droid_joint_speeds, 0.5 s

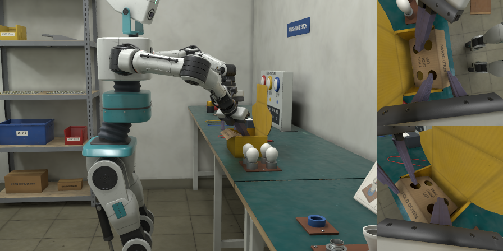R joints 84 39 -107 106 -132 34 45, 543 -34 84, 49 50 -72, 71 -70 0, 0. L joints 96 27 -107 91 -80 66 -28, 486 72 103, 1 -17 -98, -100 -2 0, 46. Torso joints 381. Base. Camera 215 -1751 393, 5 99 -15, 100 -5 0

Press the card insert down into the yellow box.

[0.00, 0.00, 0.00, 0.00, 0.00, 0.00, 0.00, 1.00, -0.06, -0.03, -0.02, -0.04, -0.04, -0.04, 0.00, 0.78, 0.000, 0.000, 0.000, 0.000]
